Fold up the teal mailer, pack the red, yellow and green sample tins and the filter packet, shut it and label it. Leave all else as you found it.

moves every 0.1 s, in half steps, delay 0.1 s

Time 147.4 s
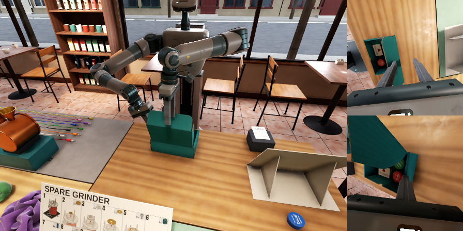C533 R469666464547587487415548522000e380603535 L491615417499600498473497404056e565542465

L501504496
hold
hold
L507512509498498499500
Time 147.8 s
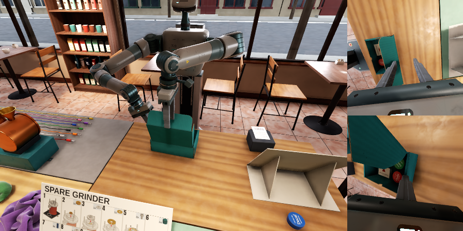C533 R469666464547587487415548522000e380603535 L491617416499600500473500404056e561546465

L510524522
L518524551e539494497
L523518575e552480502
L527518588
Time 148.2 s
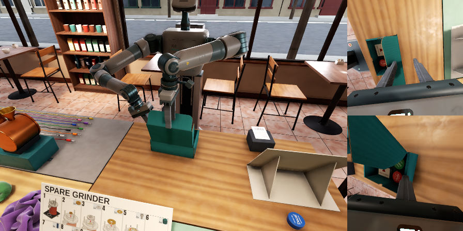C533 R469666464547587487415549522000e380603535 L493620421500600499474499404056e565545465

L527528588
L525540580
L522546573
L519550561
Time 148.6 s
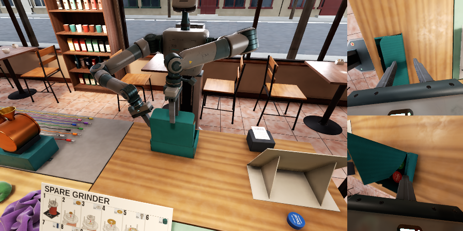C533 R469666464547587487415548522000e380603535 L497625436500600499474499403056e575542465

L517550553e516510498
L516554551e512512497
L518558555499500498500
L519564559496500499500
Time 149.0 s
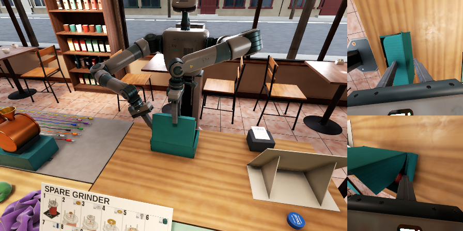C533 R469666464547587487415548522000e380603535 L500633446500600499474499403056e580544465

L519568559490500501500
L516568551476500505500
L514562544463500510500
L512554534460500511500
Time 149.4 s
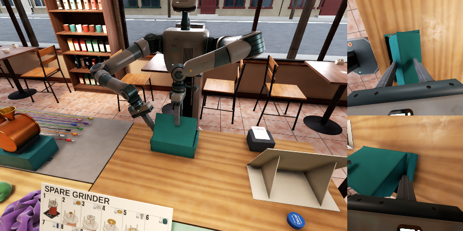C533 R469666464547587487415548522000e380603535 L502644456499600491474491404056e582546464

L508546529461502511500
L506540521463502510500
L505536517465500510500
L504534513469500509500e476530490
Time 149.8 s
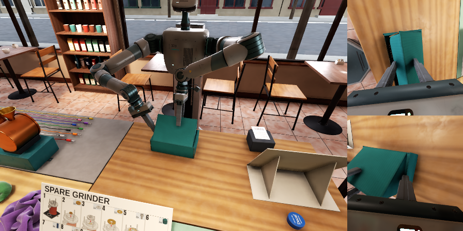C533 R469666464547588487415548522000e380603535 L504652461492595468475467409056e582547464

L503532512475500507500
L503530512481500505500
L501528512487500504500
L500520508492500502500
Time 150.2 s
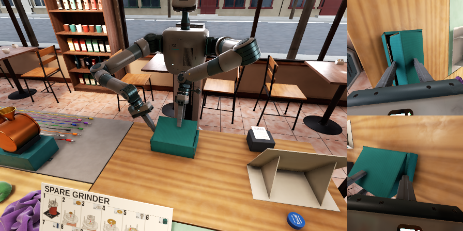C533 R469666464547588487415548522000e380602535 L505657463488588455477453415057e578553462

hold
hold
hold
L503506512
L506514523502500499508
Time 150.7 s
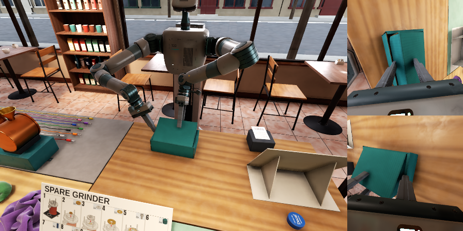C533 R469666464547588487415548522000e380602535 L505659464488587452478451416057e577556462

L510526537508500498500
L512534542515500496518
L512536542525502493500
L512532536531500491512e509500502
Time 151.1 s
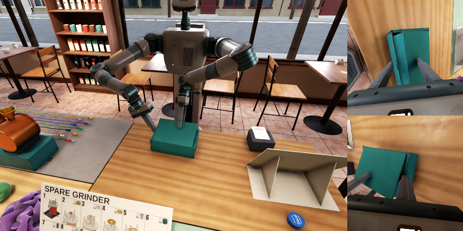C533 R469666464547587487415548522000e380602535 L506662469489589455477454414085e576559461

L510526528533500491500e511490501
L506520521531500491500
L504516515526500495500
R501518502 L503514510518500497503
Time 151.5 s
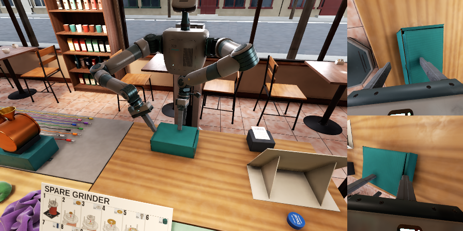C533 R469666464547588487415548522000e380603535 L507667474493596471475470408097e577559462

L504514505
L502512501
hold
L502504499502500499500
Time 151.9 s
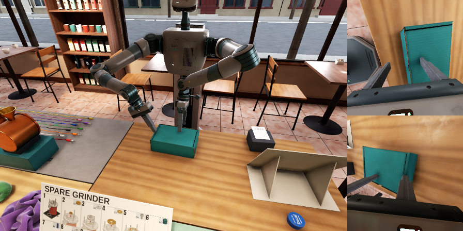C533 R469666464547588487415548522000e380602535 L508670475494598479475478406100e578560461

hold
hold
hold
R501490502 L504474499
R501462498 L512444492
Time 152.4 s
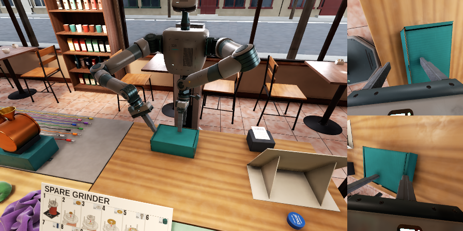C533 R469666464547588487415548522000e380603535 L508670475494598479475478406100e578560461

R502422477502500506500 L547424466498498499500
R504394453502500508500 L590428444496496499500e611440527
R505398443503500510500e534432443 L622446424494494502500e651468535
R505422443502500508500 L638464414494494502504e670506544
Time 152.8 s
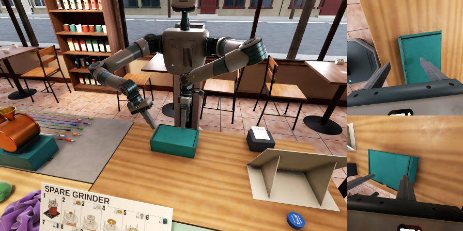C533 R468656460544589488414546523000e381597531 L514659470495597478475477406100e588551464

R504454462 L641476409494494502500e668518553
R501480481 L641478409492494500500e665538562
L643476418492494500500e655536573
L650476433492492500506e648532583
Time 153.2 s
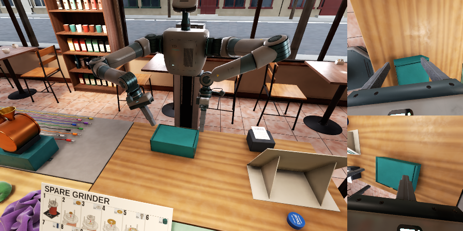C533 R469646452541590489413543524000e386589524 L538654454494597475479474406104e619552473

L655476461492492500500e643540597
L661478490492492500500e646548615
L663478519492494500500
L662478538492494500505
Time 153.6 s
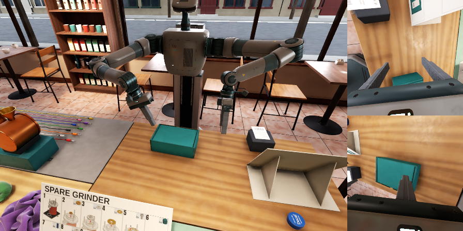C533 R469646452541590489413543523000e386589524 L565650446495595470483470406110e646559490

L659478549492494500500
L658478551494494500500
L658478551494494500500
L653480551494494500507e565584679
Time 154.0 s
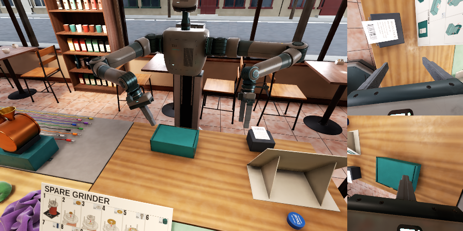C533 R469646452541590489413543523000e386589524 L593646453495594466486465407115e669570519

L633484544e543578652
L606488537496496499500
L564492522
L530494510
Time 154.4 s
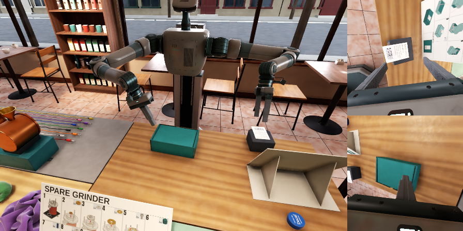C533 R469646452541590489413543523000e386589524 L617644460495593463489462408122e678584548

hold
hold
hold
hold
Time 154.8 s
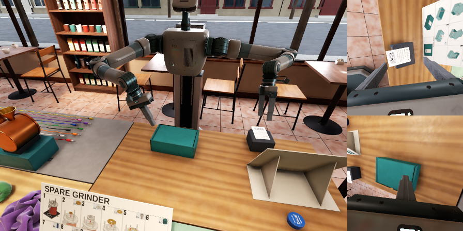C533 R469646452541590489413543524000e386589524 L621643461496592462489462408122e679586552

hold
L497498503
R497500503 L495498504
hold
hold
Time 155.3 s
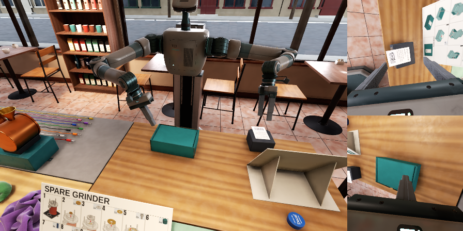C533 R469646452541590489413543523000e386589524 L621643462496592462489462408122e679585552

L499496502
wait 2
L499518502
L501540502
L501570502
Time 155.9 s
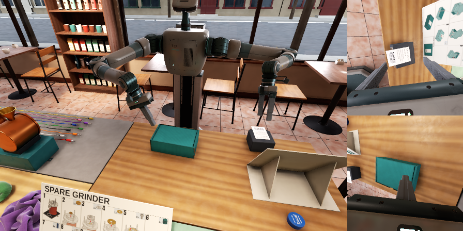C533 R469646452541590489413543523000e386589524 L621644462496592462489462408122e679585552

L500588500
L499600496e499474473
R499498502 L500600492e494470458
L498584484e491470446
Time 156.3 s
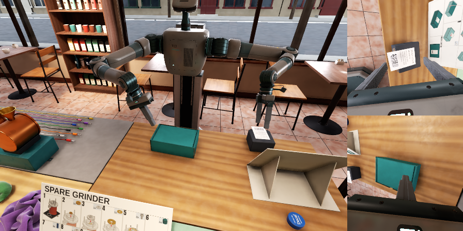C533 R469646452541590489413543523000e386589524 L621658461496592462489462408122e679583551

L495562476e491476444
L494532479
L496508487
L498490492
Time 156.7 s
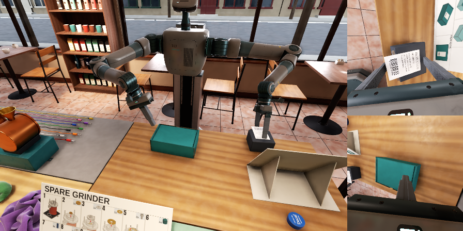C533 R469646452541590489413543523000e386589524 L621671457496593462489462408122e677579542

L499480496
L499470496
L498462499
R499498502 L499458496
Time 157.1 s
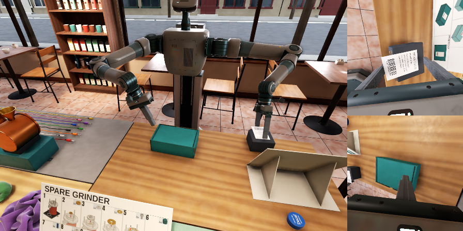C533 R469646452541590489413543523000e386589524 L621669456496592462489462408122e677579542

L498460492
L497464490
L496468485
L495472483
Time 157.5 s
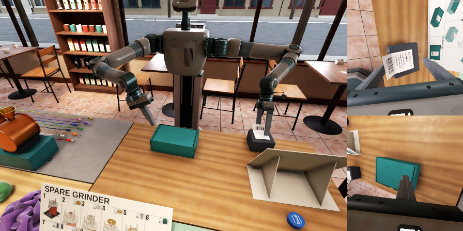C533 R469646452541590489413543523000e386589525 L620662455496592462489462408122e677578543

L497478480
L498488492
L500498506500500500491
L501504518
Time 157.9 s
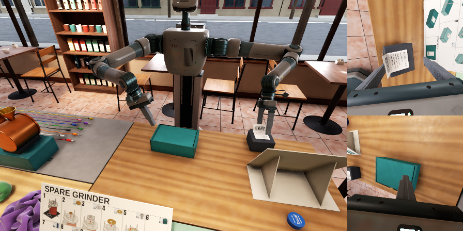C533 R469646452541590489413543523000e386589525 L620659451496593462489462408122e677578540

L502506522500500500485
L502508522
L502508522500500500485
L500508521
